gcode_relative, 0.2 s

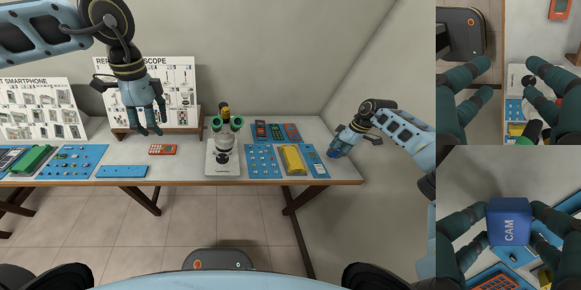R 532 -528 855, 1 0 -100, -78 63 0, 37, tips 19 -26 130, 19 27 131, -19 27 131, -19 -26 131. L 423 168 1106, 0 0 -100, 100 2 0, 34, tips 19 25 131, 19 -25 131, -19 -25 131, -19 25 131. Base. Head 0 50. Camera 131 -2 1371, 64 0 -77, 0 -100 0

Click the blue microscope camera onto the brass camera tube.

T1 G91 G1 X-0.7 Y21.0 Z27.3 A0.0 B0.0 C1.9 S22.6
T2 G91 G1 X0.0 Y-0.3 Z0.1 A0.0 B0.0 C0.0 S33.3
